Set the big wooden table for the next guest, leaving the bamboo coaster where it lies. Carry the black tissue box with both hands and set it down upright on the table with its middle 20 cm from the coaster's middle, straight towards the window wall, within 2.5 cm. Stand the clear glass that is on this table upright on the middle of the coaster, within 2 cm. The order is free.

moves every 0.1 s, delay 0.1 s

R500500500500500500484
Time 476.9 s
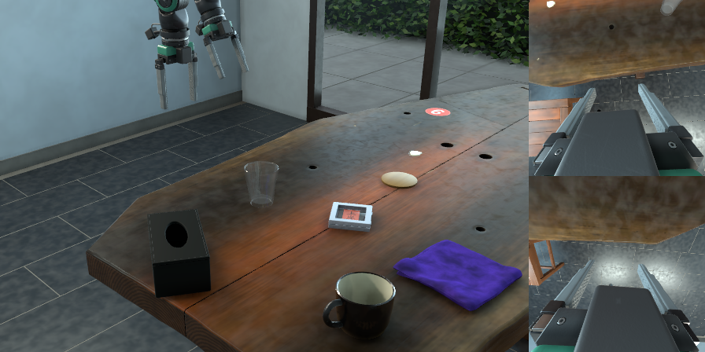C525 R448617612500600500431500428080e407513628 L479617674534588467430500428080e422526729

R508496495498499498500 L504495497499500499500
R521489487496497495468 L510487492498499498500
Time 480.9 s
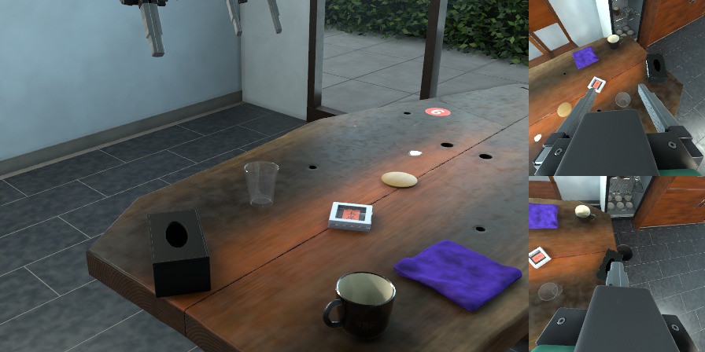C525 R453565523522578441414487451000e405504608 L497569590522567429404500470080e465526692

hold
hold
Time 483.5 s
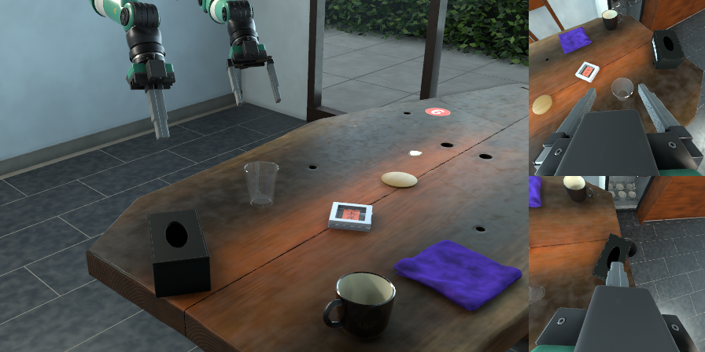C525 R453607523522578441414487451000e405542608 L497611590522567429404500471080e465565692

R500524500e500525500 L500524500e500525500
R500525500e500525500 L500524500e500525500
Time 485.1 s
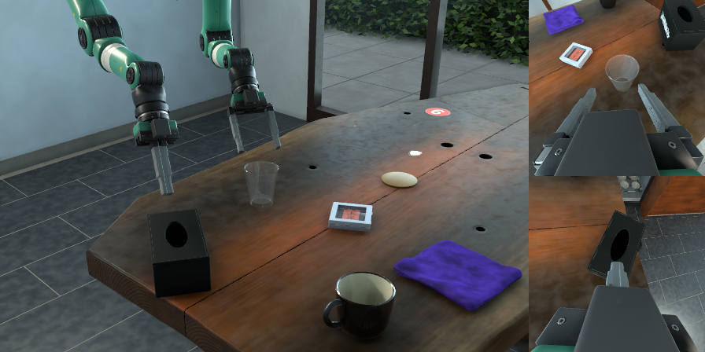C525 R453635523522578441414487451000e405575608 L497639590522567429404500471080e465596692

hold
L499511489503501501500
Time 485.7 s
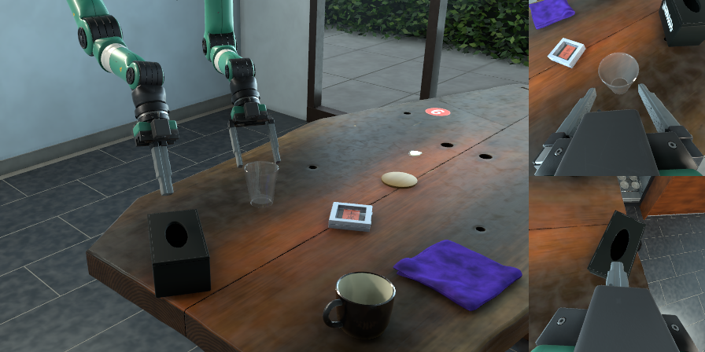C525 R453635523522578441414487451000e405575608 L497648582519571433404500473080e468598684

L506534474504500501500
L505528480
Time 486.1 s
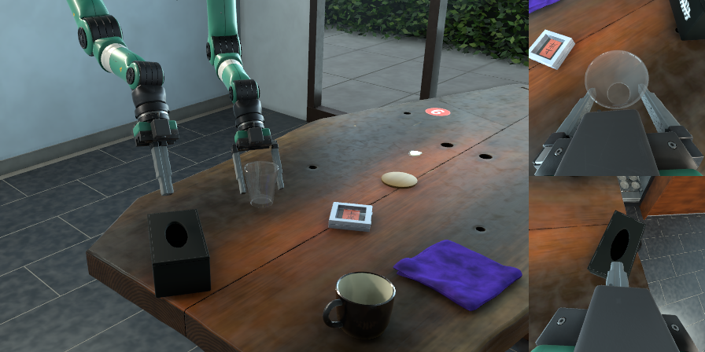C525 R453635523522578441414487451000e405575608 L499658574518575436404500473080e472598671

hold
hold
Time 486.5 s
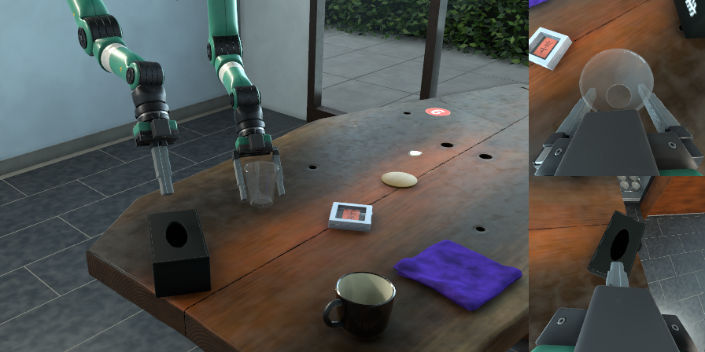C525 R453635523522578441414487451000e405574608 L499662572517575436404500473080e473597667

hold
hold
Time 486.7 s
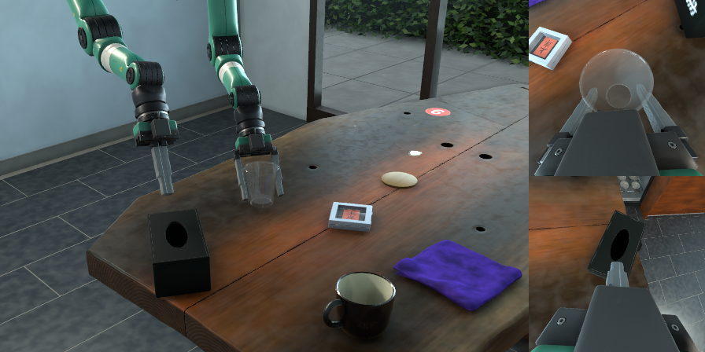C525 R453635523522578441414487451000e405574608 L499662572517575437404500473067e473597667

hold
hold
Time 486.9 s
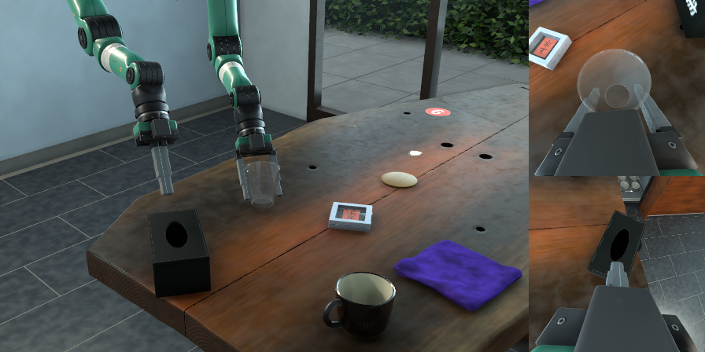C525 R453635523522578441414487451000e405574608 L499662572517575437404500473066e473597667

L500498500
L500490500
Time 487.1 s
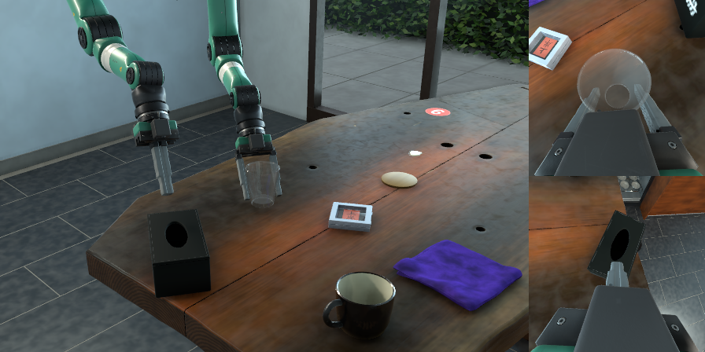C525 R453635523522578441414487451000e405574608 L499662572517575437404500473065e473597667

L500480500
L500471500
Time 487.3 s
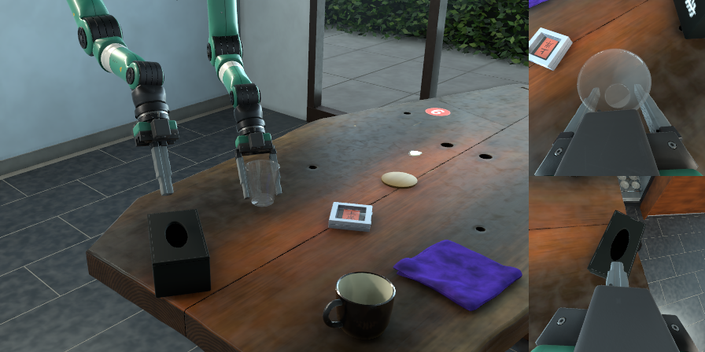C525 R453635523522578441414487451000e405574608 L499660572517575437404500473065e473597667

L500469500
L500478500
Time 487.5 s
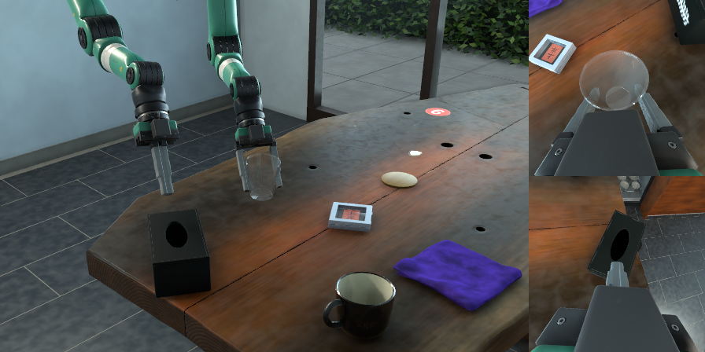C525 R453635523522578441414487451000e405574608 L499655572517575437404500473067e472598668

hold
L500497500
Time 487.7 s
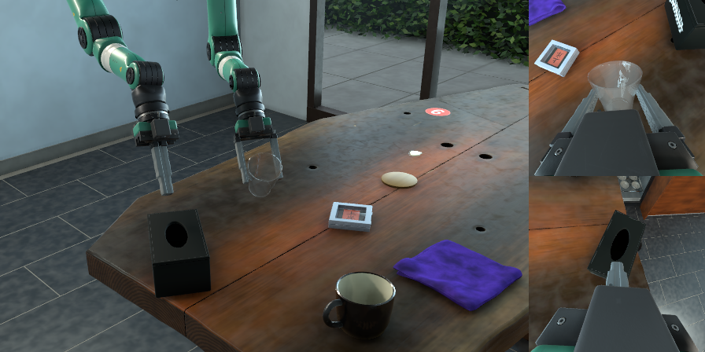C525 R453635523522578441414487451000e405574608 L499651572517576437404500473070e472598669

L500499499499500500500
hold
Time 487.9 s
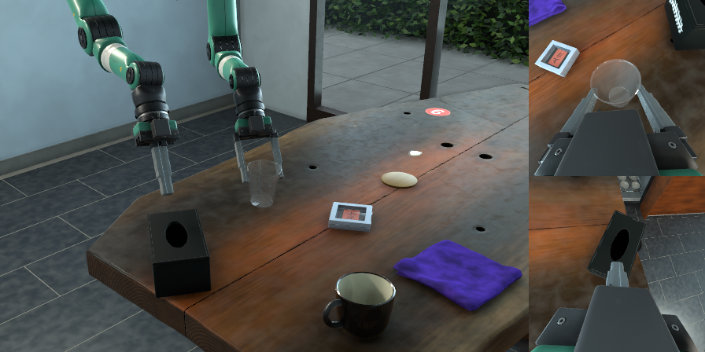C525 R453635523522578441414487451000e405574608 L499651572517575437404500473072e472598669

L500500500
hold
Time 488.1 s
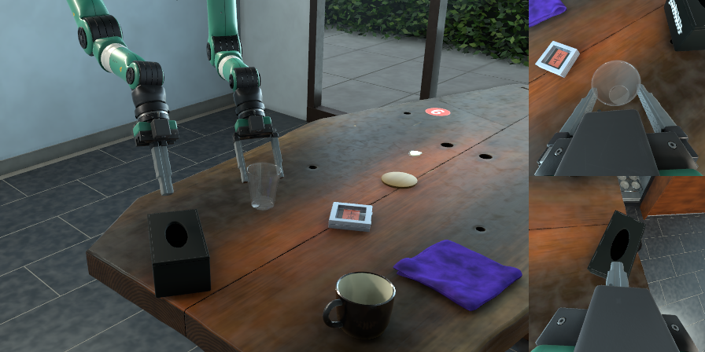C525 R453635523522578441414487451000e405574608 L499650572517575436404500473074e472598669

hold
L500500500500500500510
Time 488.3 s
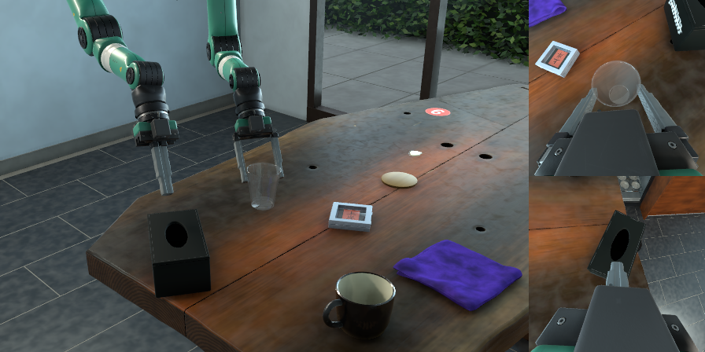C525 R453635523522578441414487451000e405574608 L499650572517575436404500473074e472598669

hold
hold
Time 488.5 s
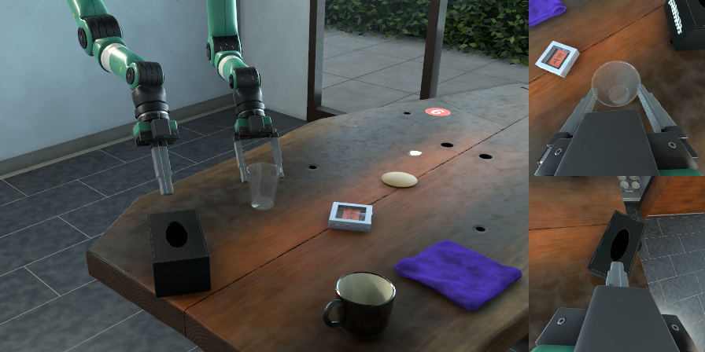C525 R453635523522578441414487451000e405574608 L499650572517575436404500473080e472598669

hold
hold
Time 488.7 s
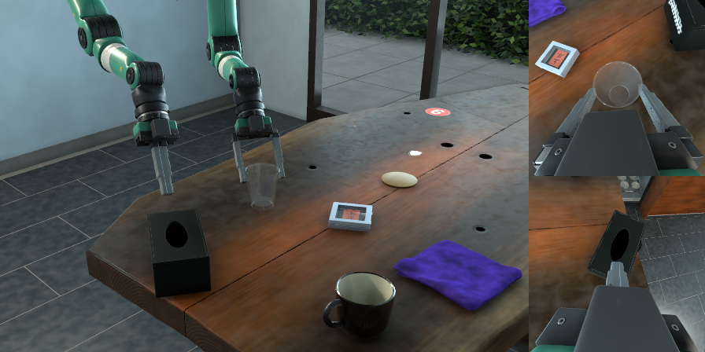C525 R453635523522578441414487451000e405574608 L499650572517575436404500473080e472598669

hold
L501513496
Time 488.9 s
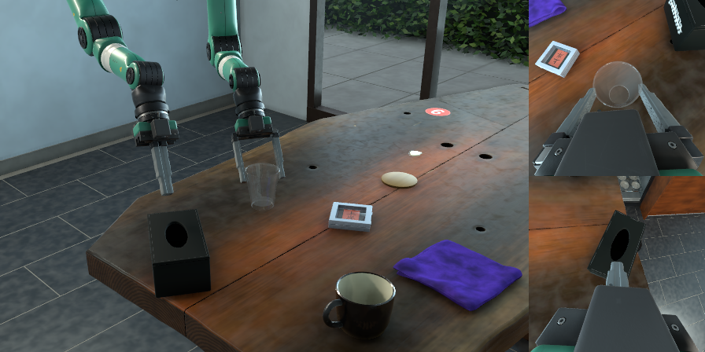C525 R453635523522578441414487451000e405574608 L499650572517575436404500473080e472598669

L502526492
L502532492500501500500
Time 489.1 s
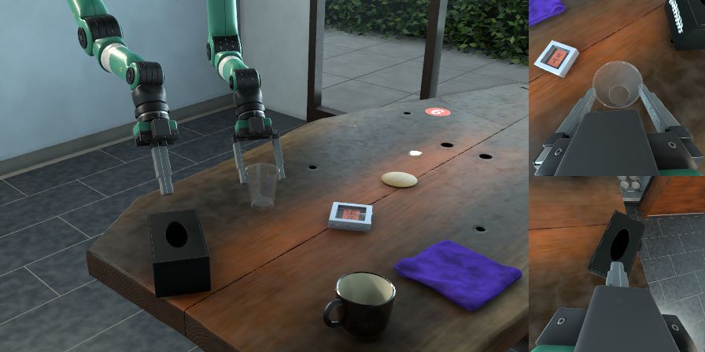C525 R453635523522578441414487451000e405574608 L499653571517575436404500473080e472598669

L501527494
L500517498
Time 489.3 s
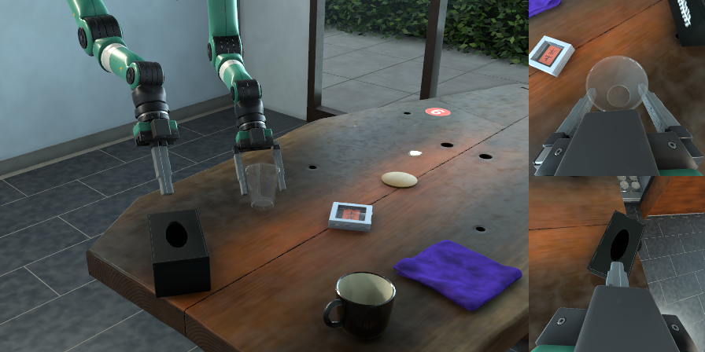C525 R453635523522578441414487451000e405574608 L500658569517575436404500474080e473597666

L500508499
hold
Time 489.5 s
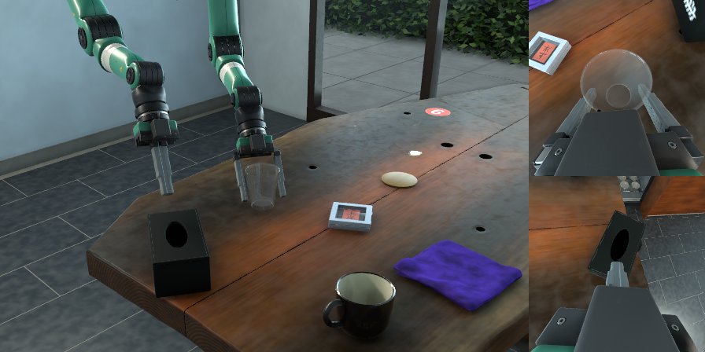C525 R453635523522578441414487451000e405574608 L500661569517575436403500474080e473597665

L500500500501500500474
hold
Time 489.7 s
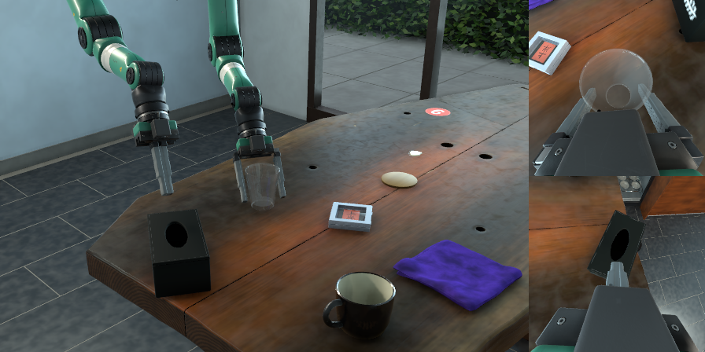C525 R453635523522578441414487451000e405574608 L500661569517575436403500474080e474597665

hold
hold
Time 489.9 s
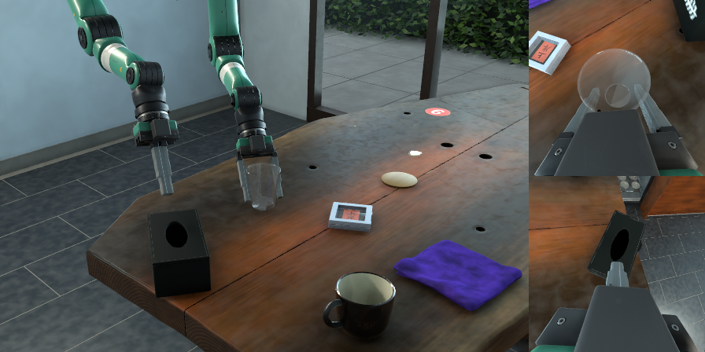C525 R453635523522578441414487451000e405574608 L500661569517575436403500474065e474597664

L500498500
L500490500
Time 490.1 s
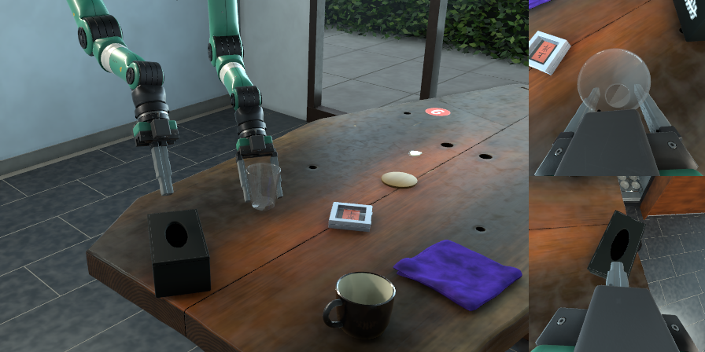C525 R453635523522578441414487451000e405574608 L500661569517575437403500474065e474597664

L500480500
L501471499
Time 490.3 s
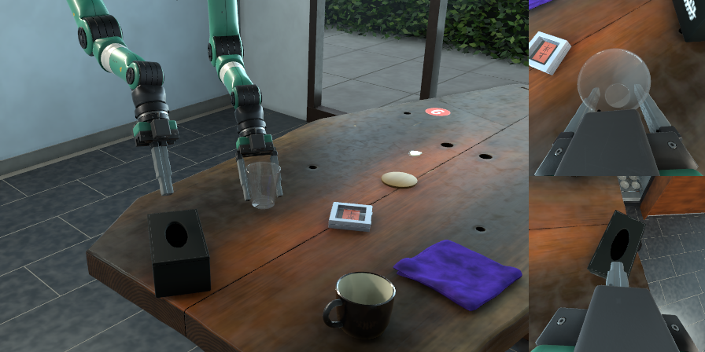C525 R453635523522578441414487451000e405574608 L500660569517576437403500474065e474597665

L501468500
L500477500
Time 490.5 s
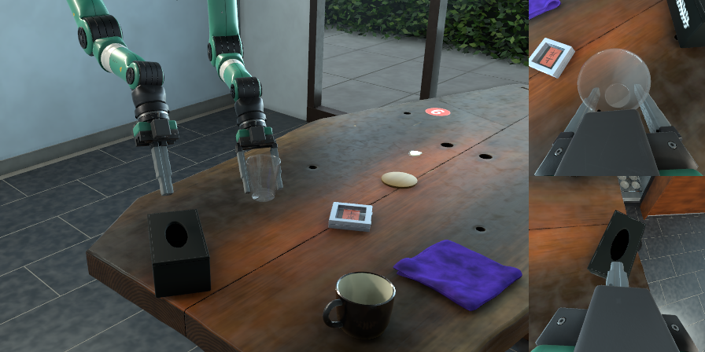C525 R453635523522578441414487451000e405574608 L500655569517576437403500474065e473597666

L500488500
hold
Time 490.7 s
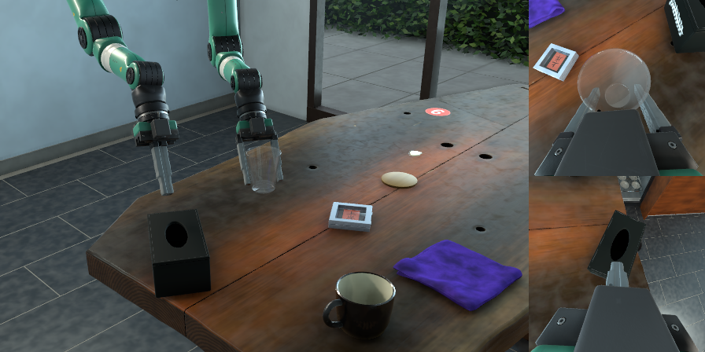C525 R453635523522578441414487451000e405574608 L500650569517576437403500474065e473597666

hold
hold
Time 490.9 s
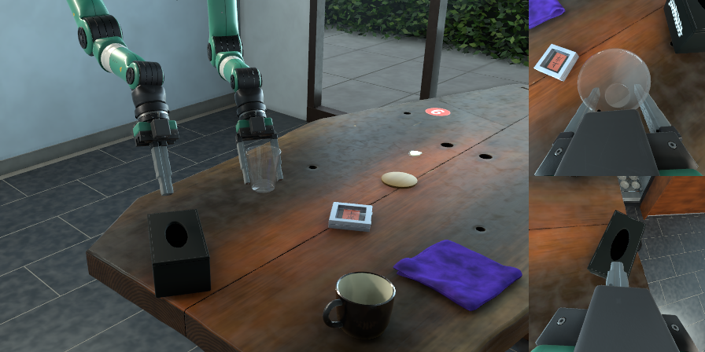C525 R453635523522578441414487451000e405574608 L500650569517576437403500474065e473597666

L516500505499496500500
L533500511499491500500
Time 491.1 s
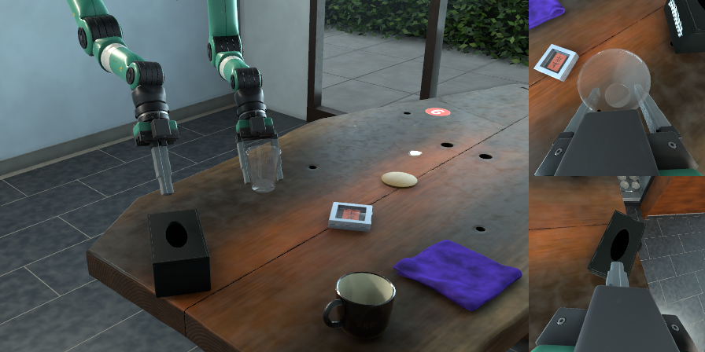C525 R453635523522578441414487451000e405574608 L500650569517575437403500474065e473597666

L551500518500486500500
L558499520500484500500
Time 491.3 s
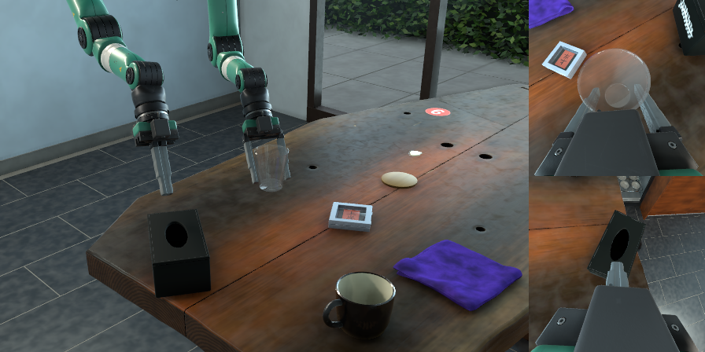C525 R453635523522578441414487451000e405574608 L507650571520575437405499468065e473597667

L562499521500483500500
L563499522500483499500
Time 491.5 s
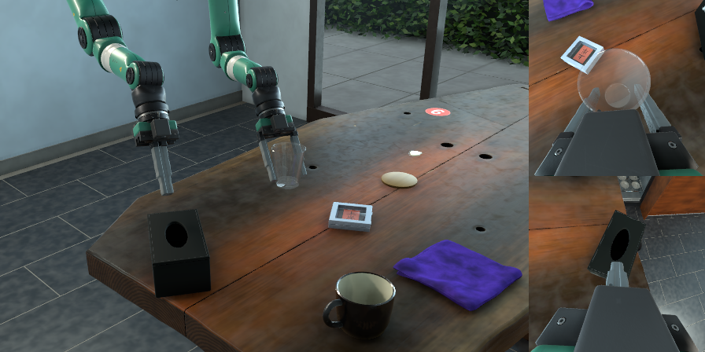C525 R453635523522578441414487451000e405574608 L517650575526575439409499459065e474597667

L563500524501483499500
L562500524500483499500
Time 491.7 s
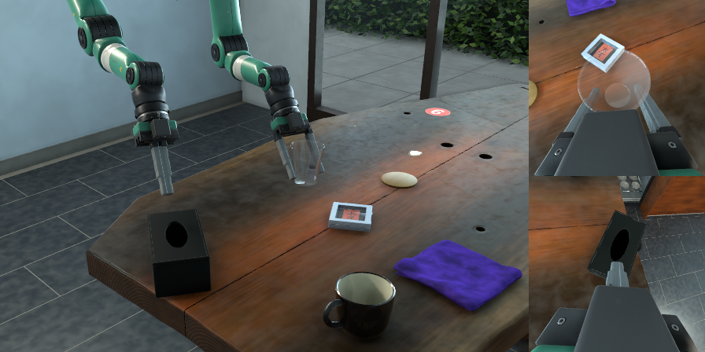C525 R453635523522578441414487451000e405574608 L525650578531575442412499452065e476597666

L562500524500483500500
L562500524500483500500
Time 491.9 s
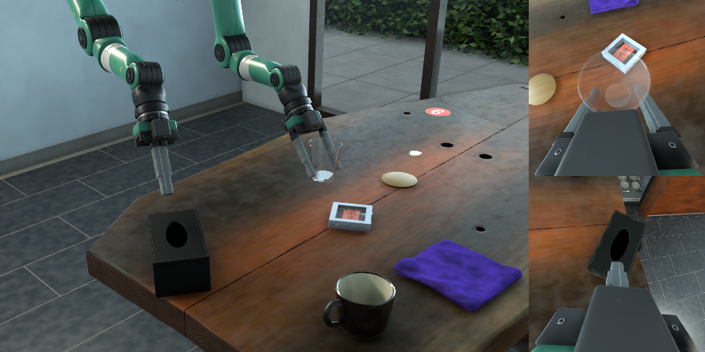C525 R453635523522578441414487451000e405574608 L539650583538575446419499442065e478597665

L562499524501483500500
L561500525501483499500
